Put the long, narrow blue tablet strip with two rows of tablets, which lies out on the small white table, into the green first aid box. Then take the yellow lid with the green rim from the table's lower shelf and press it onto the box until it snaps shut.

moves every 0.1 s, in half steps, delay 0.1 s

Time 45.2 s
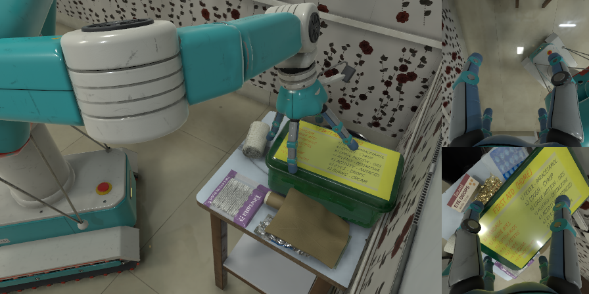C546 R537603357525596486451500413126t500429624i582500620m500574622r425500623e478535310 L458550455500600499518499402126t500573623i573500623m500427623r427500623e434516519

R454430526i510500492m500499501r480500486
R454436526i509500493r484500489
R459446522t500499499i506500495r488500491
R470460516r494500495
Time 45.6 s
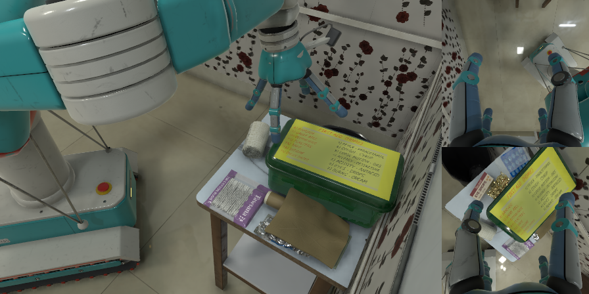C546 R527589363525596486451500413126t500428624i588500616m500574623r411500615e476528308 L458550455500600499518499402126t500573623i573500623m500427623r427500623e434516519

R478470511i510500492
R487482506r497500497
hold
Ri503500497r498500498
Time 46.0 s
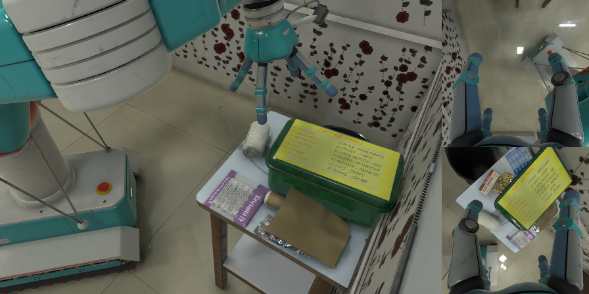C546 R523584364525596486451500413126t500427623i594500611m500573623r409500613e475526309 L458550455500600499518499402126t500573623i573500623m500427623r427500623e434516519

Ri501500499
Ri501500499
Ri503500497r496500497
Ri503500497
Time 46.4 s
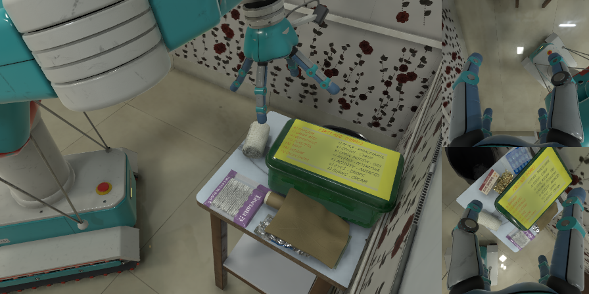C546 R524584365525596486451500413126t500427623i594500610m500573623r410500614e475526309 L458550455500600499518499402126t500573623i573500623m500427623r427500623e434516519

hold
Rr497500497
Ri502500498r497500497
hold
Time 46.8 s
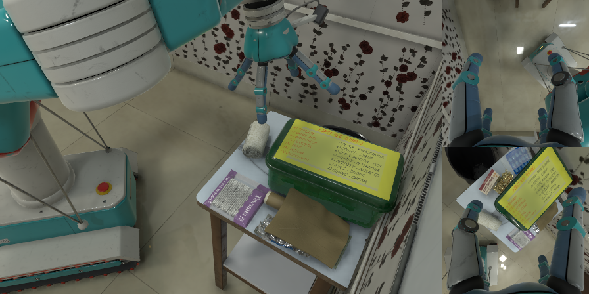C546 R524584365525596486451500413126t500427623i594500610m500573623r407500611e475526309 L458550455500600499518499402126t500573623i573500623m500427623r427500623e434516519

Rr498500498
hold
hold
Rr498500498
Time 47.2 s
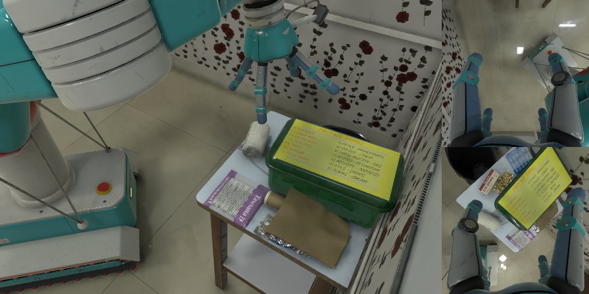C546 R524584365525596486451500413126t500427623i594500611m500573623r408500612e475526309 L458550455500600499518499402126t500573623i573500623m500427623r427500623e434516519

Rr496500496
hold
hold
hold
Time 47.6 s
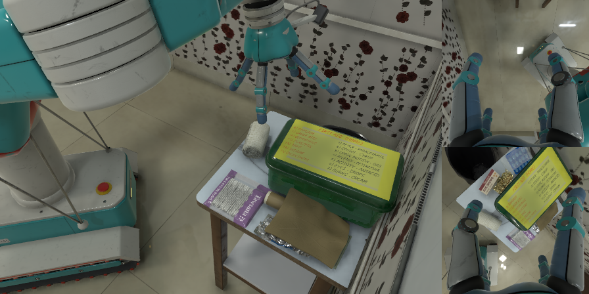C546 R524584365525596486451500413126t500427623i594500611m500573623r408500613e475526309 L458550455500600499518499402126t500573623i573500623m500427623r427500623e434516519

done
